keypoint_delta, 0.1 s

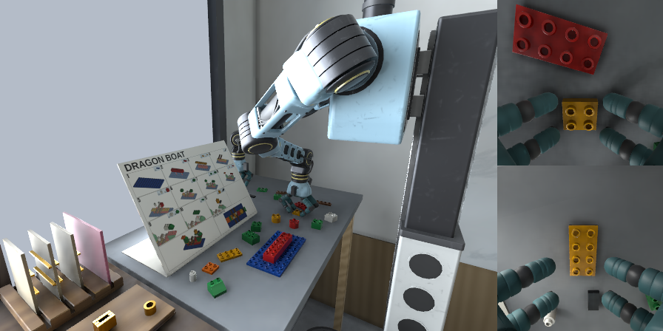R -46 388 1062, 0 100 0, 64 0 77, 40, tips 19 -28 113, 19 28 113, -19 28 113, -19 -28 112. L 183 424 869, -1 100 0, 78 0 -63, 37, tips 19 26 111, 19 -26 111, -19 -26 111, -19 26 111. Base. Camera 421, 0 26 97, 100 0 0

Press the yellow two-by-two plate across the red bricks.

R500500500t500499500i500501500m500500500r500500500 L500501500503500497496500503t500500500i500500500m500500500r500500500 B500500500
